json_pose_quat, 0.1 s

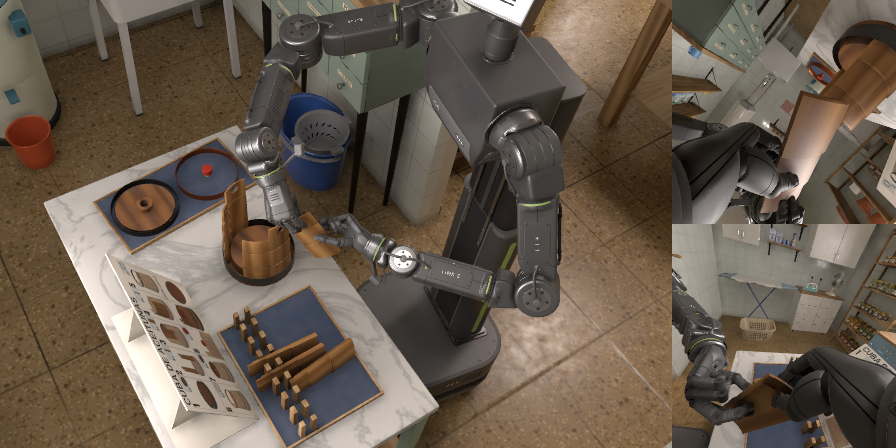R 494 55 342, -44 10 -89, 30 95 -4, 0, tips 13 33 103, 20 46 105, 5 46 104, -8 34 50, -18 34 45. L 455 66 294, 97 -23 10, 23 97 4, 7, tips 13 -30 105, 21 -50 106, 5 -49 106, -9 -36 47, -18 -36 43. Base. Camera 836 906 1637, -26 -52 -82, -92 38 6
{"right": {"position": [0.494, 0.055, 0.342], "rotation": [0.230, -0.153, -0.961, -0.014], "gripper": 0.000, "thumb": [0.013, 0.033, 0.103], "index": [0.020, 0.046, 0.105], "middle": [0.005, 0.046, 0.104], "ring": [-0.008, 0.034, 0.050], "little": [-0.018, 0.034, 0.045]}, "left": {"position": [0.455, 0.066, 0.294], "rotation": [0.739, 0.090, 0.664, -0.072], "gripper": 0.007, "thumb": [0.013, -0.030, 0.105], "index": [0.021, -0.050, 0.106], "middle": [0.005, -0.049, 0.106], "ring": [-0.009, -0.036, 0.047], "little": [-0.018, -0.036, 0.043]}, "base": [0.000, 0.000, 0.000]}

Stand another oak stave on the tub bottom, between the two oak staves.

{"right": {"rotation": [0.230, -0.153, -0.961, -0.013], "thumb": [0.021, 0.076, 0.070], "index": [0.014, 0.021, 0.090], "middle": [0.003, 0.023, 0.088], "ring": [-0.008, 0.034, 0.049], "little": [-0.018, 0.033, 0.045]}, "left": {"position": [0.454, 0.066, 0.294], "gripper": 0.009, "thumb": [0.013, -0.029, 0.104], "index": [0.021, -0.052, 0.105], "middle": [0.005, -0.051, 0.105]}}
